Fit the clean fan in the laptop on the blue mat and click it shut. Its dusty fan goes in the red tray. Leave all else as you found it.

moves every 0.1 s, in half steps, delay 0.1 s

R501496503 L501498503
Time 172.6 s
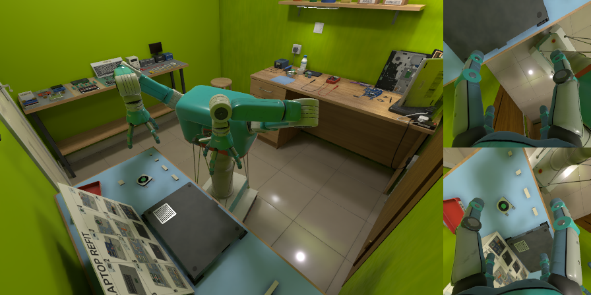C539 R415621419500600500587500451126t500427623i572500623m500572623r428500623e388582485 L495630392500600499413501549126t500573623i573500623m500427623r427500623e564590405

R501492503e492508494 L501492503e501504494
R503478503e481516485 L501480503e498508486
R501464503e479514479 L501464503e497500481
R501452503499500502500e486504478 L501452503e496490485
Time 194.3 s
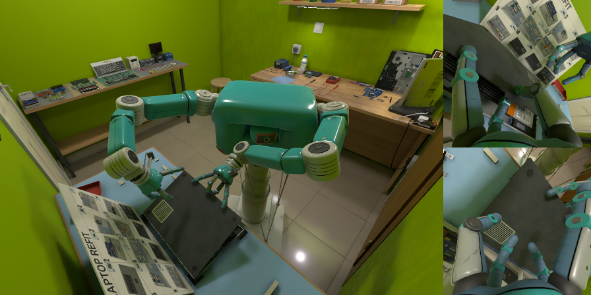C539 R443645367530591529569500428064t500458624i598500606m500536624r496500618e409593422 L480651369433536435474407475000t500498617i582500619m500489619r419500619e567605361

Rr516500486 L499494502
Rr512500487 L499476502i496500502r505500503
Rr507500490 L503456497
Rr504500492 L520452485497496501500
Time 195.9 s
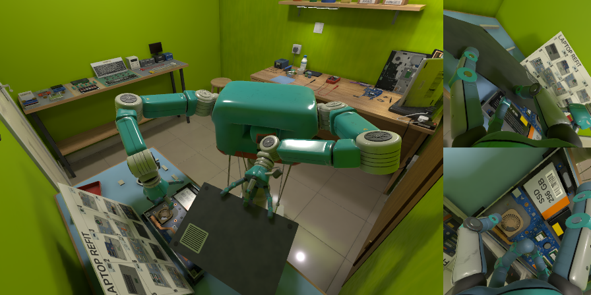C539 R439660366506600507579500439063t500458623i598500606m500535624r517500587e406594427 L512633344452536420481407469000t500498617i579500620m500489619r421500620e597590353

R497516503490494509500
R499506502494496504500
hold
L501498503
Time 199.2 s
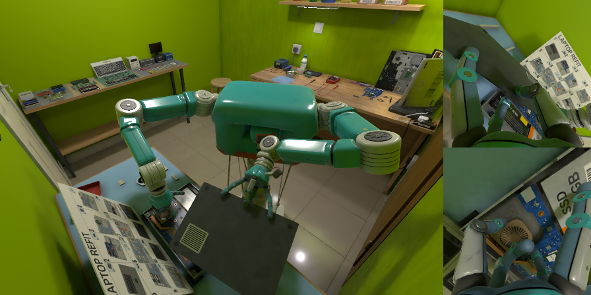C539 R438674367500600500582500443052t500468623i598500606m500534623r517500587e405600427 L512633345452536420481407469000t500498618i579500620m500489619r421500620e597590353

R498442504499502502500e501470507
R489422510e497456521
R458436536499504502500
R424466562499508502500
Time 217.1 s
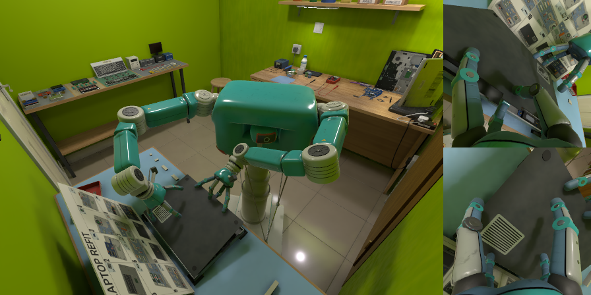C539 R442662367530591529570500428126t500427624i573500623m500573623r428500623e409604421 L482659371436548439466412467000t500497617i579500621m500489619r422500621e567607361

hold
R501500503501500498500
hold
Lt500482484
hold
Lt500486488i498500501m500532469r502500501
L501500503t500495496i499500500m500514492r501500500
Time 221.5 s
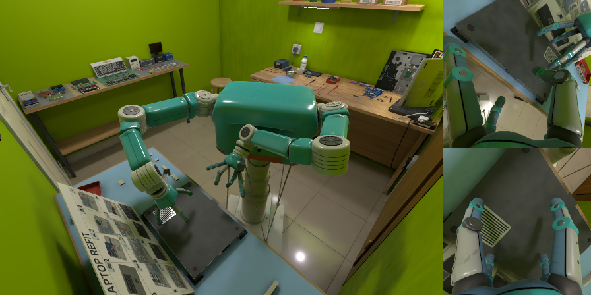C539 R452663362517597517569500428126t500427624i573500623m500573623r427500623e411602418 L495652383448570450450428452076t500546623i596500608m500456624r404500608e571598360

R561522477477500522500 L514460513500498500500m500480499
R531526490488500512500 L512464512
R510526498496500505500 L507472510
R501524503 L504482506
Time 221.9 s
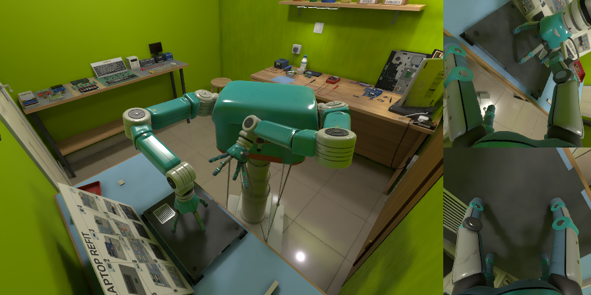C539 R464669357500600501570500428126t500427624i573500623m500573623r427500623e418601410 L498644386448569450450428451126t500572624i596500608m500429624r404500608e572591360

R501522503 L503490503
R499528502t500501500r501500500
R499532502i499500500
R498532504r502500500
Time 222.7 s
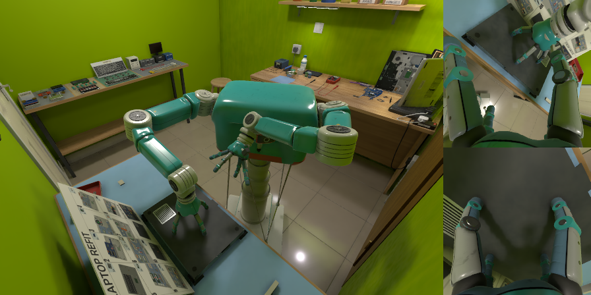C539 R464671357500600501570501428126t500427623i573500623m500573623r426500622e418603410 L498641386449569450450428452126t500573623i596500608m500428623r404500608e572590361

R485438509505500494500
R464432517513500486500t500499500i501500500
R448438523520500480500i501500500r499500500
R439442528524500476500
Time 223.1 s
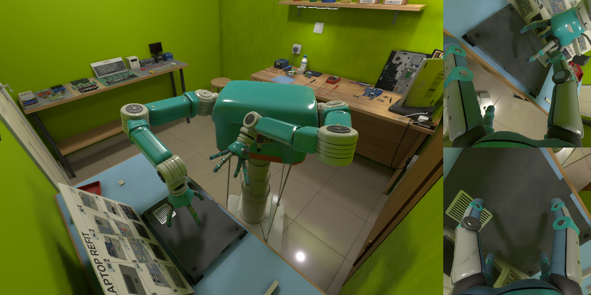C539 R461661359505600506570500428126t500429623i572500623m500572624r428500623e415598413 L498641386449569450450428452126t500573623i596500608m500428623r404500608e572590361

R437444529525500474500m500501500
R439446528522500475500
R450454524521500479500
R466470518515500487500
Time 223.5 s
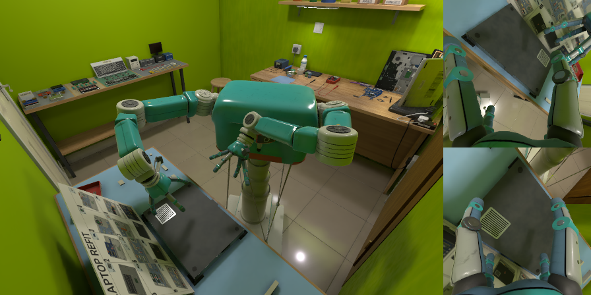C539 R446648365526593524569499428126t500427623i573500623m500573623r427500623e410597421 L498641386449569450450428452126t500573623i596500608m500428623r404500608e572590361

R483482510508500493500
hold
R499498502
hold
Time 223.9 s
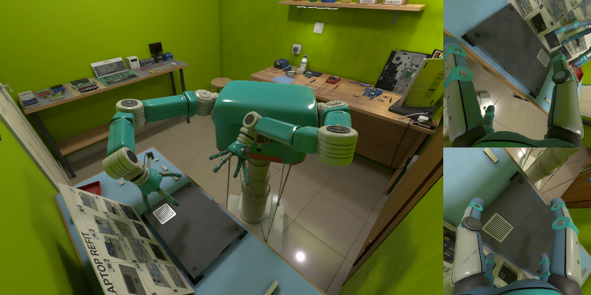C539 R443645367531590529569499428126t500427623i573500623m500573624r427500623e409597422 L498641386449569450450428452126t500573623i596500608m500428623r404500608e572590361

hold
hold
hold
hold
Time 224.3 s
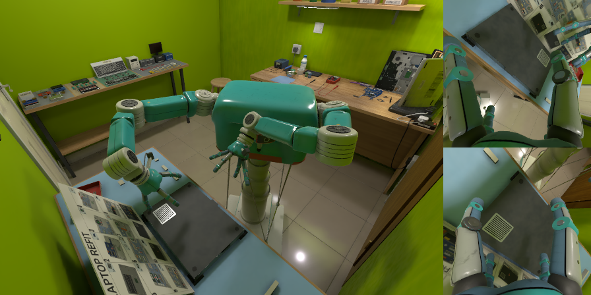C539 R443645367531590529569500428126t500427623i573500623m500573624r427500623e409597422 L498641386449569450450428452126t500573623i596500608m500428623r404500608e572590361

hold
hold
hold
hold
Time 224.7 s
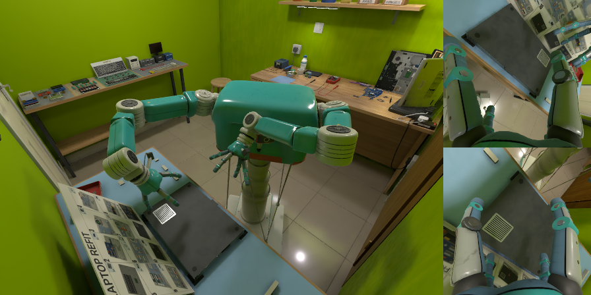C539 R443645367531590529569500428126t500427623i573500623m500573624r427500623e409597422 L498641386449569450450428452126t500573623i596500608m500428623r404500608e572590361

done
